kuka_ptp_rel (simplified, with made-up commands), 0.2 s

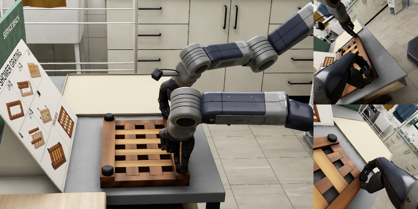R joints 2 55 -49 55 1 -104 99, 607 -149 931, 0 0 -100, 35 -94 0, 27, tips 14 25 124, 24 68 126, 6 68 125, -10 42 56, -22 40 52. L joints 22 64 -55 37 84 -84 -85, 607 155 933, 0 0 -100, 0 100 0, 27, tips 16 -26 124, 24 -68 125, 6 -67 125, -9 -42 56, -22 -42 51. Torso joints 656. Base. Camera 759 1162 1545, -8 -91 -41, -100 8 2

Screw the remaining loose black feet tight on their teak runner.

R: PTP_REL {A1 3.83, A2 -2.33, A3 -2.46, A4 5.93, A5 -0.21, A6 3.38, A7 -7.27}
R: GRIP(34.9)
R: SET_thumb({thumb_x -0.1, thumb_y -1.5, thumb_z 0.0})
R: SET_index({index_x 0.1, index_y 3.0, index_z 0.0})
R: SET_middle({middle_x 0.0, middle_y 1.4, middle_z 0.0})
R: SET_ring({ring_x 0.2, ring_y -1.2, ring_z 1.8})
R: SET_little({little_x -0.8, little_y -0.6, little_z 2.1})
L: PTP_REL {A1 3.54, A2 -2.72, A3 -0.99, A4 7.47, A5 -2.66, A6 4.60, A7 10.97}
L: GRIP(34.6)
L: SET_thumb({thumb_x -0.4, thumb_y 2.5, thumb_z 0.1})
L: SET_index({index_x 0.1, index_y -1.9, index_z 0.0})
L: SET_middle({middle_x 0.0, middle_y -3.3, middle_z -0.1})
L: SET_ring({ring_x -0.5, ring_y 0.5, ring_z 2.1})
L: SET_little({little_x 0.0, little_y 0.8, little_z 1.8})
